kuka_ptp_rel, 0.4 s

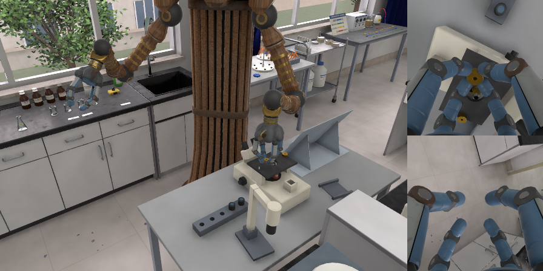R joints -87 -41 104 133 29 -91 109, 623 -520 468, 67 -21 -71, -20 -98 10, 50, tips 0 -35 179, 35 0 179, 0 35 179, -35 0 179. L joints 82 27 -87 120 28 -112 137, 549 321 239, 10 0 -99, 46 -89 5, 19, tips 0 20 179, 20 1 178, 1 -19 179, -19 -1 179. Torso joints 582. Base. Camera 1736 310 1073, -83 -19 -52, -22 98 -2

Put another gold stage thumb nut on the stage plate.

R: PTP_REL {A1 0.00, A2 -0.04, A3 0.07, A4 -0.02, A5 0.09, A6 0.00, A7 -0.01}
R: GRIP(50.0)
L: PTP_REL {A1 -0.41, A2 -0.27, A3 -2.61, A4 -0.87, A5 1.59, A6 -2.13, A7 22.51}
L: GRIP(4.7)
L: SET_index({index_x -0.6, index_y -0.9, index_z 0.0})
L: SET_ring({ring_x 0.4, ring_y 1.2, ring_z -0.8})
